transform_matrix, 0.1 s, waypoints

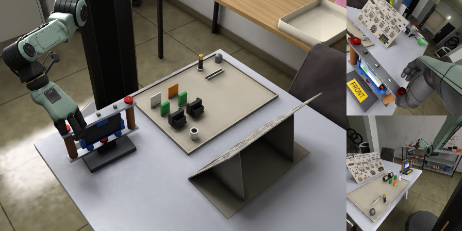R 693 -22 956, 0 0 -100, 66 75 0, 56, tips 17 15 149, 31 91 150, 8 90 150, -13 48 80. Base. Camera 1455 266 1778, -70 3 -71, 4 100 1
matrix: -0.750 0.661 -0.002 0.693 0.661 0.750 -0.004 -0.022 -0.001 -0.004 -1.000 0.956; gripper: 0.056; thumb: 0.017 0.015 0.149; index: 0.031 0.091 0.150; middle: 0.008 0.090 0.150; ring: -0.013 0.048 0.080
base: 0.000 0.000 0.000

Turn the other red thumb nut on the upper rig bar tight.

matrix: -0.749 0.662 -0.002 0.693 0.662 0.749 0.004 -0.008 0.005 0.002 -1.000 0.956; gripper: 0.054; thumb: 0.022 0.018 0.149; middle: 0.008 0.091 0.150; ring: -0.013 0.048 0.079
base: 0.000 0.000 0.001
